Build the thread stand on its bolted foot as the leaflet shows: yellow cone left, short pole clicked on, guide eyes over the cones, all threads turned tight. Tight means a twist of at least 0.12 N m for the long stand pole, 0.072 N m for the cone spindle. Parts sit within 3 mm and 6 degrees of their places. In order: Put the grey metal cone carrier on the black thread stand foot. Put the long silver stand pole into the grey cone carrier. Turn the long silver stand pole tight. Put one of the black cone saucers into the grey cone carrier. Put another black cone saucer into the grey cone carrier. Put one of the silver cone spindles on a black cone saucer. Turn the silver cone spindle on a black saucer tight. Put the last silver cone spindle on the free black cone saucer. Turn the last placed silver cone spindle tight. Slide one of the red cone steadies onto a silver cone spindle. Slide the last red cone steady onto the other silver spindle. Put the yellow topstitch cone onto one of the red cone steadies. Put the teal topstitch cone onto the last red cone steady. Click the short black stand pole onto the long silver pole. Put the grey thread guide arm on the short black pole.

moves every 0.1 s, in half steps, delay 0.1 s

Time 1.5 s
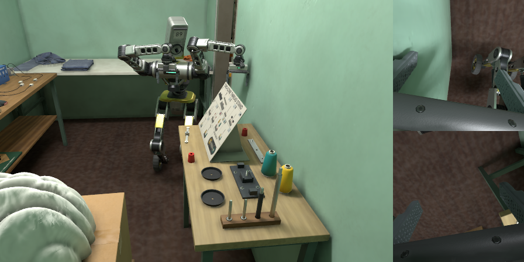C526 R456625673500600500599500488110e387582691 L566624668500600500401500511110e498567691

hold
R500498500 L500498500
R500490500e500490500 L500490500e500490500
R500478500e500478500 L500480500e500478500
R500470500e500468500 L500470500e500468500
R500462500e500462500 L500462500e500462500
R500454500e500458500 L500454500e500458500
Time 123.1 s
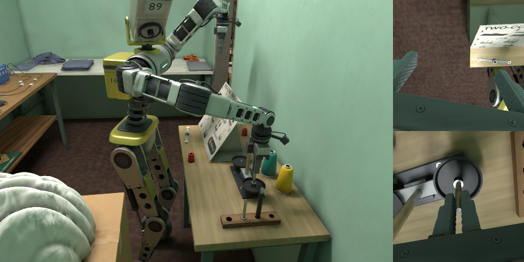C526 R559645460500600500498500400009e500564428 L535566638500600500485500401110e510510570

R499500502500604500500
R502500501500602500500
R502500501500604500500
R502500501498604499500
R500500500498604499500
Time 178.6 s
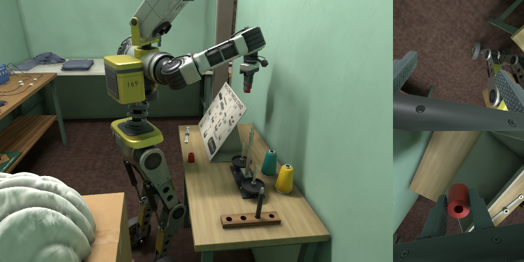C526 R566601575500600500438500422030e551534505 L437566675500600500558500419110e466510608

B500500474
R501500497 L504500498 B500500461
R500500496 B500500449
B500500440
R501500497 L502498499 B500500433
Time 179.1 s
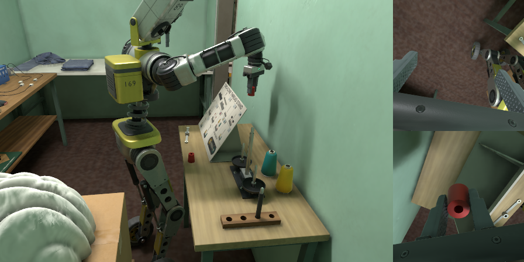C526 R569601560500600500429500429030e547534492 L453566674500600500549500413110e474510605

B500500428
B500500426
L500500500 B500500427
B500500430
B500500436
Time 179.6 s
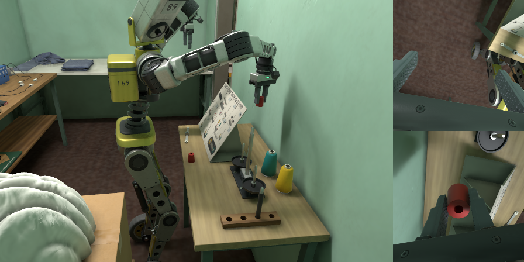C526 R571601524500600500413500451030e531534465 L491566665500600500524500403110e492510593

B500500444
B500500454
L499500502 B500500466
R500500503 B500500479
L498500503
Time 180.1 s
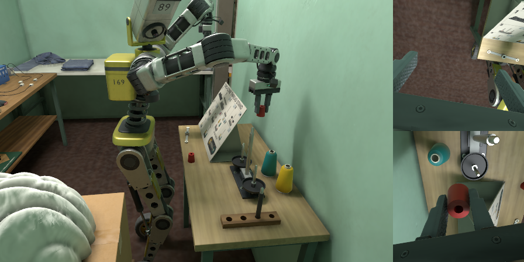C526 R567601499500600500405500469030e516534449 L515566653500600500504500400110e503510582

R501500503 L496502502
hold
L500500500
R500500500
hold
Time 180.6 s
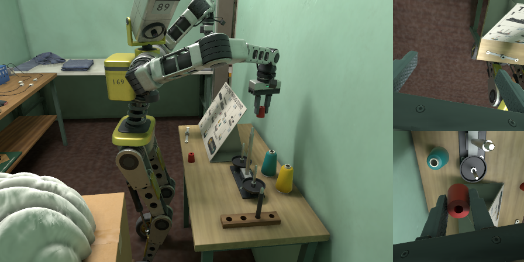C526 R566601497500600500405500470030e515534448 L516566652500600500503500400110e503510581

hold
R496508502500496500500
R491516503500490500500
R485532505500482500500
R478546507500474500500
R475556510500470500500
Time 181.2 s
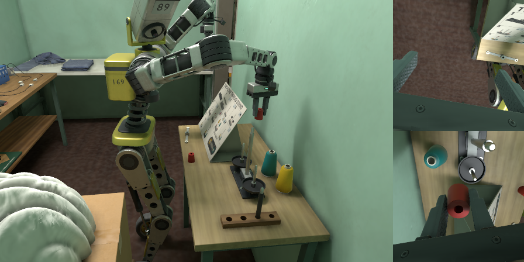C526 R564605498500600500407500463030e515535447 L517566652500600500503500400110e503510581

R475560510500468500500
R475562510500466500500
R475562510500466500500
R476558508500468500500
R477550509502472501500
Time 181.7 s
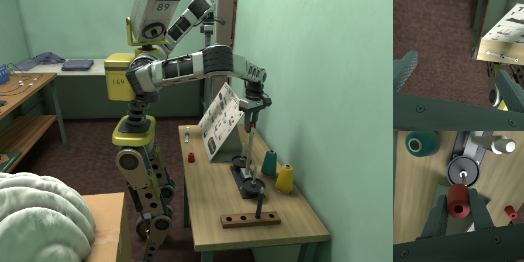C526 R557621501500600500423500436030e517542446 L517566652500600500503500400110e503510581

R484536506502480501500
R491522503500488500500
R494510501500494500500
hold
hold
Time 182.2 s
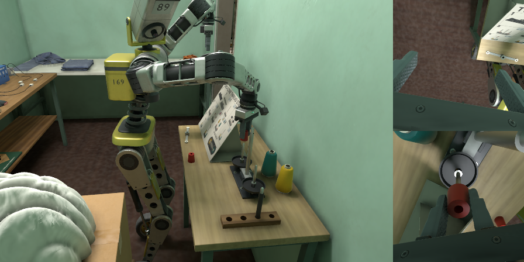C526 R554630502500600500435500424030e519546446 L517566652500600500503500400110e503510581

hold
R501510498
R503520499
R503524499
R500522500
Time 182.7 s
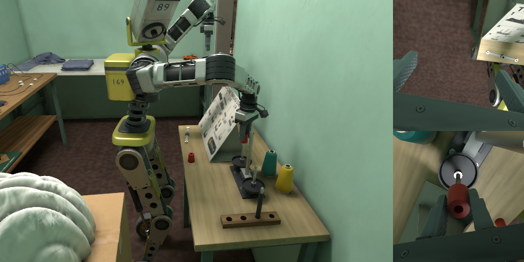C526 R554633502499600500435500424030e519547446 L517566652500600500503500400110e503510581

R500528500
R500538500e508512510
R500552500
R500562500
R500558500
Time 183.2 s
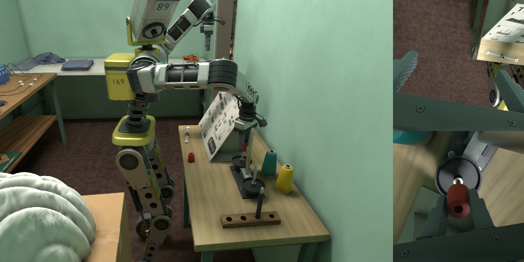C526 R554644502499600500435500424030e521551448 L517566652500600500503500400110e503510581

R500548500e505532503
R500532500e503532499
R500522500e501526498
Re499512497
hold
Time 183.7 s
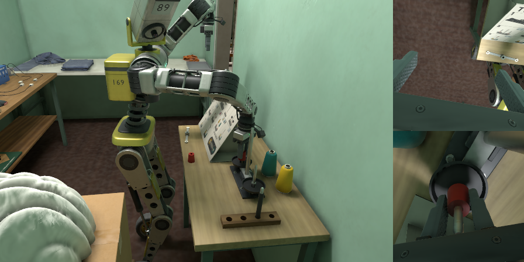C526 R554654502499600500435500424030e523560450 L517566652500600500502500400110e503511581

R500502500
hold
R500502500500500500520
hold
hold
hold
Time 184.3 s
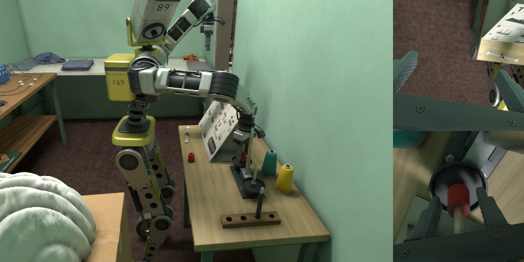C526 R554654502499600500435500424050e523561449 L517566652500600500503500400110e503511581

R500498500
R500486500
R500470500
R500448500
R500430500
R498428499
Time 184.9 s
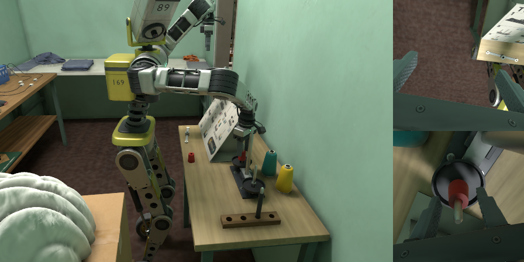C526 R554648502500600500435500424050e522557448 L517566652500600500503500400110e503511581

R493436496500498500500
R473454490500494500500
R448474485500490500506
R425500494500484500500
R411522508500480500500
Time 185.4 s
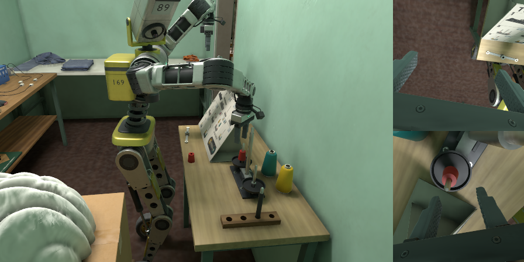C526 R548633500500600500438500422056e517549441 L517566652500600500503500400110e503511581

R406538522499480502500e506504506
R409546529499480502500
R413550534500478500500
R415552538500478500500
R419554540500480500500
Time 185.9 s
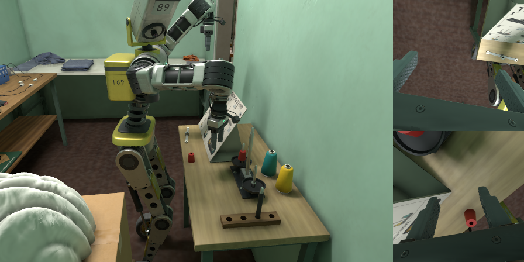C526 R523643506500600500455500411056e518552443 L517566652500600500503500400110e503510581

R420554541500480500500
R424550539500482500500e529544565
R432544534502486501500
R450532525
R469518515
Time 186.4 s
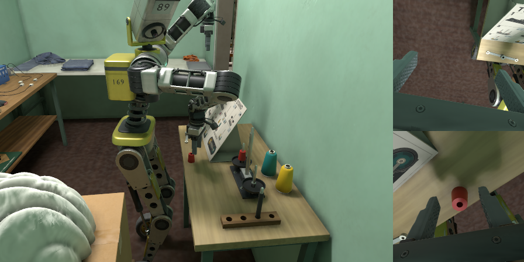C526 R502657516500600500471500404056e526564460 L517566652500600500503500400110e503510581

R484508506500500500500
hold
hold
hold
hold
R503518499e496524495
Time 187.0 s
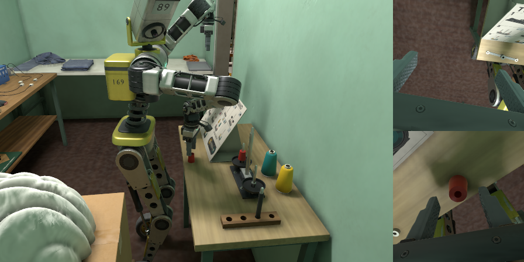C526 R498660518500600500471500404056e527568463 L517566652500600500503500400110e503510581

R503536499e492546490
R500542500e492548495
R500536500e492540495
R500522500e493528496
Re497510498
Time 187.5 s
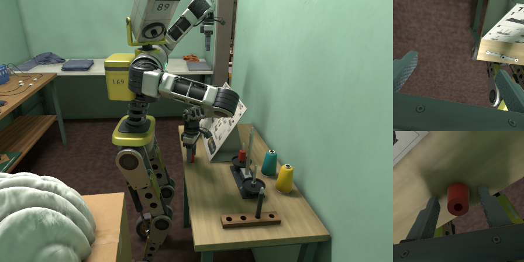C526 R498668518500600500471500404056e525578461 L517566652500600500503500400110e503510581

hold
hold
R500500500500500500460
R500500500500500500460
R500500500500500500460
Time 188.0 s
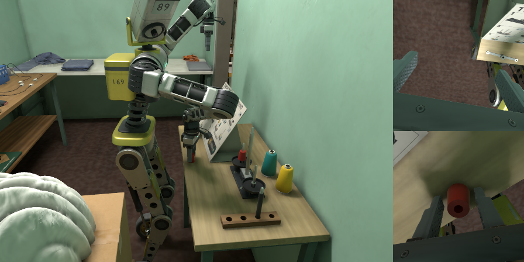C526 R498668518500600500471500404031e525579461 L517566652500600500503500400110e503510581

R500500500500500500490
R500498500500500500490
R500490500500500500490
R502478497
R510464485
R520454470
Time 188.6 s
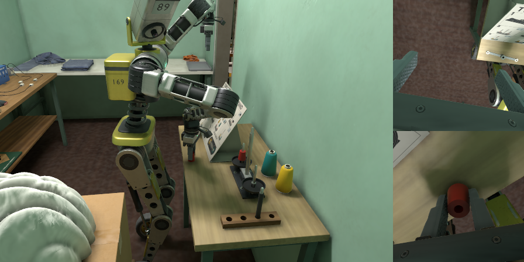C526 R498666518500600500471500404030e525577460 L517566652500600500503500400110e503510581

R532446451499500502500
R542440439
R548438434
R551440433e445450412
R554444432e438468419
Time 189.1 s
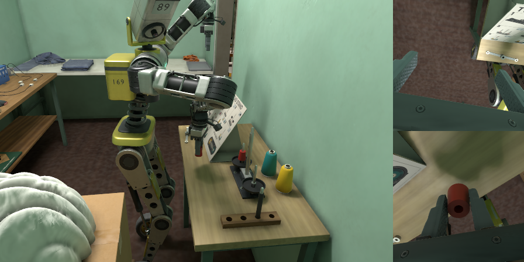C526 R508651504500600500471500404030e519562442 L517566652500600500503500400110e503510581

R555446434498502499500e440466432
R558446433498506499500
R560448434500508500500
R564450435500508500500
R568454437498506499500
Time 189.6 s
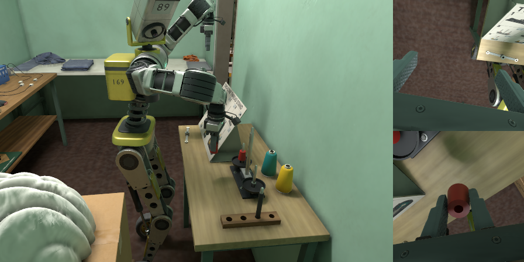C526 R523636486500600500468500405030e502553423 L517566652500600500503500400110e503510581

R571458439497506501500
R576462439499508502500
R581472443500508500500
R584484448499506497500e512492510
R580506454498506499500
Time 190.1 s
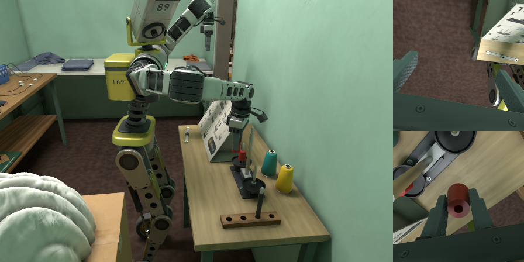C526 R543625469499600500461500408030e496551419 L517566652500600500503500400110e503510581

R570524462
R545530475
R523526487
R509514494
hold
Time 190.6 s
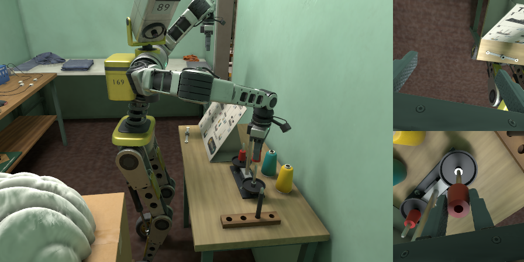C526 R559629460499600500459499409030e502553423 L517566652500600500503500400110e503510581

hold
hold
R498512499
R499522497
R501524498500502500500
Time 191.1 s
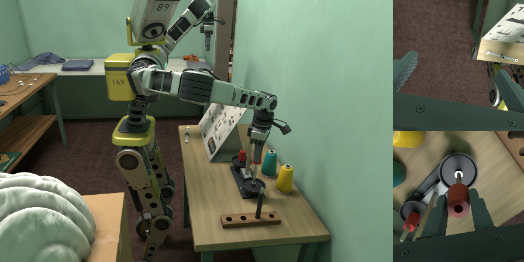C526 R559632460500600500459499409030e502554423 L517566652500600500503500400110e503510581

R502520501
R500528500
R500538500
R500552500
R500562500
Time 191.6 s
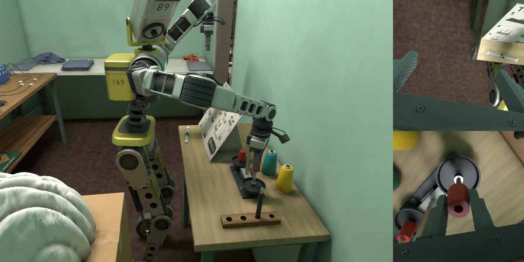C526 R559640460500600500458499409030e503557424 L517566652500600500503500400110e503510581

R500558500
R500546500e511514509
R500534500
R500522500
R500512500
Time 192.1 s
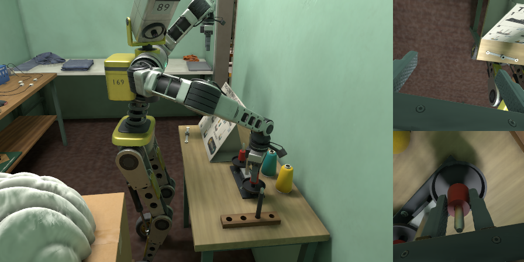C526 R559653460500600500458500409030e507562426 L517566652500600500503500400110e503510581

hold
hold
hold
R500502500500500500520
hold
hold
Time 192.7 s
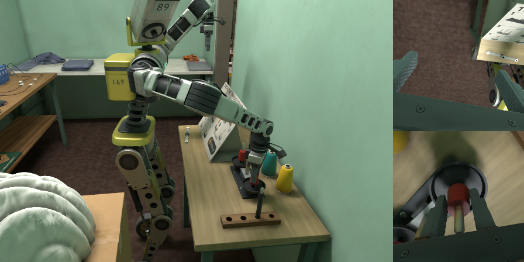C526 R559654460500600500458500409047e507563426 L517566652500600500503500400110e503510581

hold
R500492500
R500482500
R500462500
R500442500
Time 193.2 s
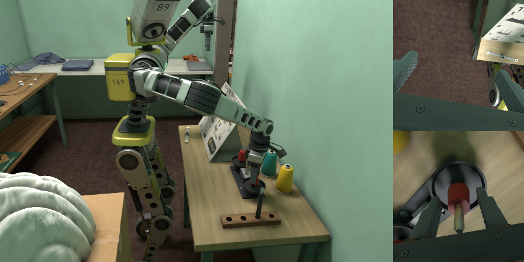C526 R559652460500600500458500409050e506562426 L517566652500600500503500400110e503510581

R503432499
R501436498
R517450499502504501540
R545466501500514500540
R572482504500524500536
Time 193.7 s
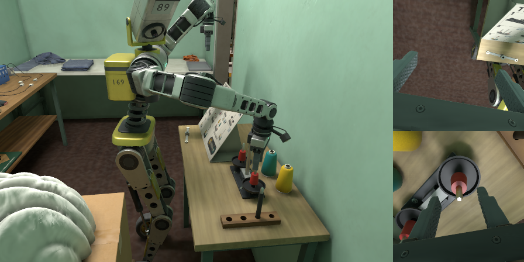C526 R561636460500600500457500410067e503556424 L516566652500600500503500400110e503510581

R589498510500530500500e558504562
R590514516500532500500
R582528520500530500500
R564532518500524500500
R540526512498514499500
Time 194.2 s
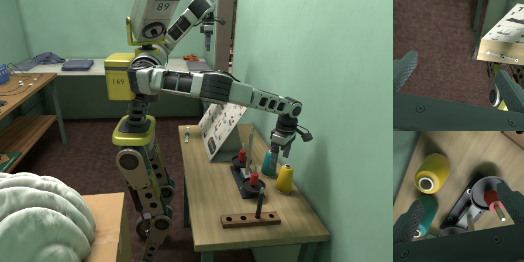C526 R583637463499600500435500424103e518560441 L517566652500600500503500400110e503510581

R520516506499506497500
hold
hold
hold
R500510500
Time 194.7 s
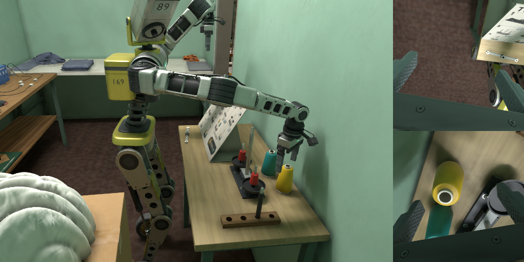C526 R588641465500600500430500429103e522564447 L517566652500600500503500400110e503510581

R500522500
R500538500
R500546500
R500540500
R502526501
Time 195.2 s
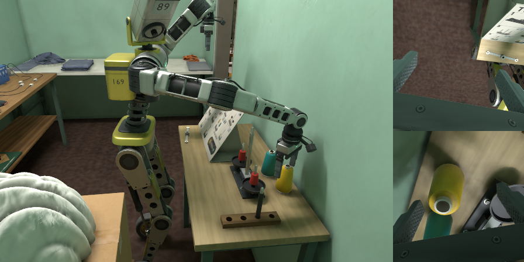C526 R588648465500600500430500429103e522568449 L517566652500600500503500400110e503510581

hold
R500504500
hold
hold
R500500500499500502460
R500500500499500502460
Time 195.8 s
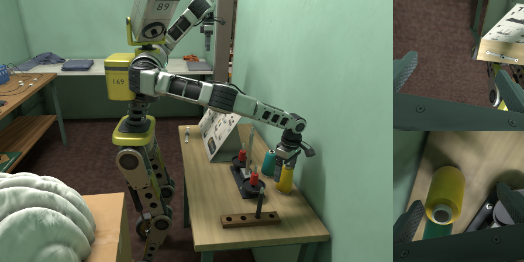C526 R588652465500600500430500429103e523570450 L517566652500600500503500400110e503510581

R498500499500500500460
R498502499500500500460
R498500499500500500490
R500500500500500500490
R500498500500500500490
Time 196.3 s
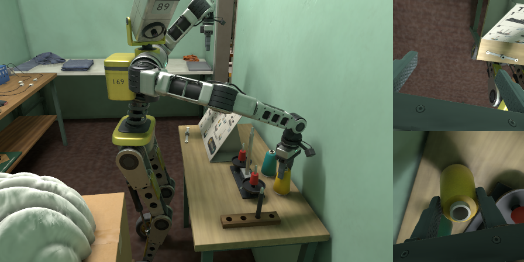C526 R588651465500600500430500429048e523570450 L517566652500600500503500400110e503510581

R500486500
R500468500
R498440506
R495414516
R487404527
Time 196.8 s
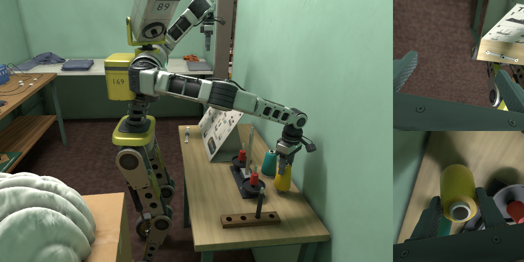C526 R588645465500600500430500429048e522566448 L517566652500600500503500400110e503510581

R478404541500498500500
R468414553499496502500
R460424565499496502500e489446498
R452438574500496500500e490450501
R443450575500494500500
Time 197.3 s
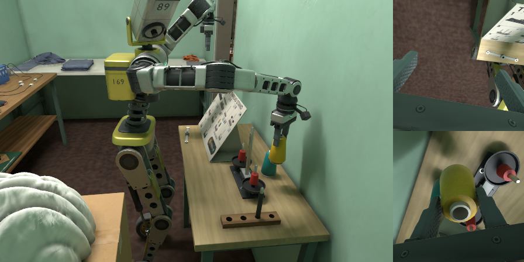C526 R581620477500600499431500427048e519551444 L517566652500600500503500400110e503510581

R433464576502494501500
R426474573502496501500
R422488561
R423498548502498501500
R442506534
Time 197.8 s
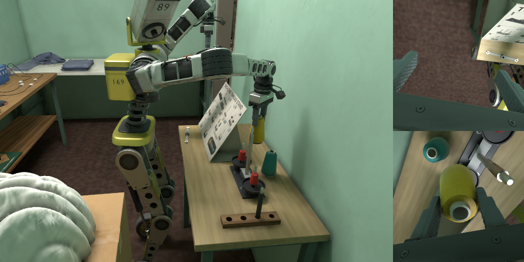C526 R562612497500600499434500425048e516542444 L517566652500600500503500400110e503510581

R466508523
R485506512
hold
hold
hold
